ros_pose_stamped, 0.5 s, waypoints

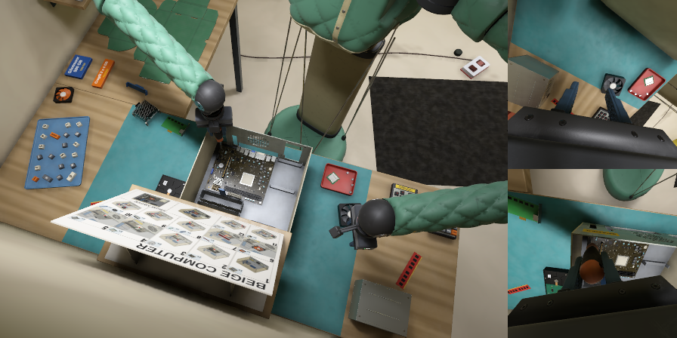R 577 -113 181, 0 -1 -100, -65 76 -1, 32. L 606 423 203, 0 0 -100, -80 -60 0, 50. Base. Camera 901 297 1138, -28 -23 -93, -60 80 -1
right_pose: {position: {x: 0.5767, y: -0.1132, z: 0.1808}, orientation: {x: -0.344, y: 0.939, z: -0.003, w: 0.001}}
right_gripper: {position: 0.0319}
left_pose: {position: {x: 0.6061, y: 0.4228, z: 0.2034}, orientation: {x: 0.895, y: -0.446, z: 0.000, w: 0.002}}
left_gripper: {position: 0.0501}
base: {forward: 0.0000, left: 0.0000, turn_left: 0.000}

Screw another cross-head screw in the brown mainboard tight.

right_pose: {position: {x: 0.5775, y: -0.1176, z: 0.1788}, orientation: {x: 0.219, y: 0.976, z: -0.001, w: -0.003}}
right_gripper: {position: 0.0005}
left_pose: {position: {x: 0.6068, y: 0.4227, z: 0.2034}, orientation: {x: 0.895, y: -0.446, z: 0.000, w: 0.002}}
base: {forward: 0.0000, left: -0.0001, turn_left: -0.001}
